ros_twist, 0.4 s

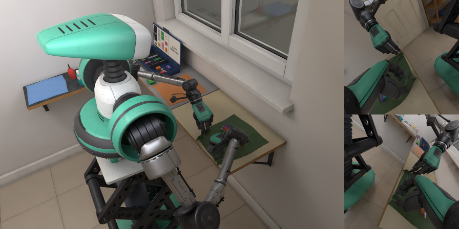R 346 -122 48, 2 0 -100, 0 100 0, 12, tips 15 33 124, 24 61 125, 6 61 125, -10 40 66, -22 39 59. L 370 43 51, 2 0 -100, 0 100 0, 22, tips 15 -28 125, 24 -66 126, 6 -65 125, -10 -40 65, -21 -39 59. Base. Camera -101 -771 956, 29 71 -65, 88 -45 -10

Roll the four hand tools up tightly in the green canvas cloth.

right_twist: {linear: {x: 0.205, y: 0.001, z: 0.025}, angular: {x: 0.01, y: -0.20, z: -0.12}}
right_gripper: {position: 0.040}
right_thumb: {thumb_x: 0.000, thumb_y: -0.022, thumb_z: 0.001}
right_index: {index_x: 0.000, index_y: 0.022, index_z: 0.001}
right_middle: {middle_x: 0.000, middle_y: 0.021, middle_z: 0.001}
right_ring: {ring_x: 0.000, ring_y: 0.000, ring_z: 0.000}
right_little: {little_x: 0.000, little_y: 0.000, little_z: 0.000}
left_twist: {linear: {x: 0.225, y: 0.018, z: 0.025}, angular: {x: 0.00, y: -0.24, z: 0.17}}
left_gripper: {position: 0.040}
left_thumb: {thumb_x: 0.000, thumb_y: 0.009, thumb_z: -0.001}
left_index: {index_x: 0.001, index_y: -0.011, index_z: -0.001}
left_middle: {middle_x: 0.000, middle_y: -0.012, middle_z: -0.001}
left_ring: {ring_x: 0.000, ring_y: 0.000, ring_z: 0.000}
left_little: {little_x: 0.000, little_y: 0.000, little_z: 0.000}
cmd_vel: {linear: {x: 0.000, y: 0.000}, angular: {z: 0.000}}
